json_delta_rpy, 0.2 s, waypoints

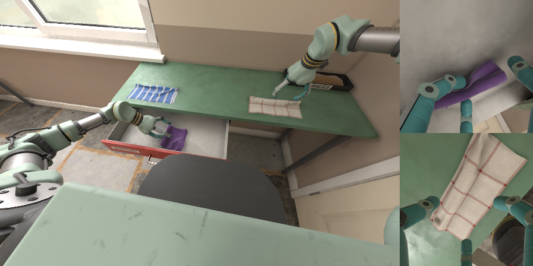R 639 -280 850, 21 -1 -98, -98 0 -21, 84, tips 0 -49 147, 43 25 147, -43 25 147. L 445 255 654, 12 -64 -76, 99 8 10, 60, tips 0 70 146, 8 -5 147, -29 -17 146. Base. Head 10 56. Camera 95 13 1244, 55 10 -83, 17 -98 0

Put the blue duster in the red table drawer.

{"right": {"position": {"x": 0.0, "y": -0.1, "z": 0.0}, "thumb": {"thumb_x": 0.0, "thumb_y": -0.2, "thumb_z": 0.0}, "index": {"index_x": 0.3, "index_y": 0.2, "index_z": 0.0}, "middle": {"middle_x": -0.3, "middle_y": 0.3, "middle_z": 0.0}}, "left": {"position": {"x": 0.4, "y": 14.6, "z": 0.5}, "index": {"index_x": -0.2, "index_y": -0.1, "index_z": 0.0}, "middle": {"middle_x": 0.0, "middle_y": -0.2, "middle_z": -0.1}}, "base": {"forward": -0.2, "left": 0.0, "turn_left": 0.0}}
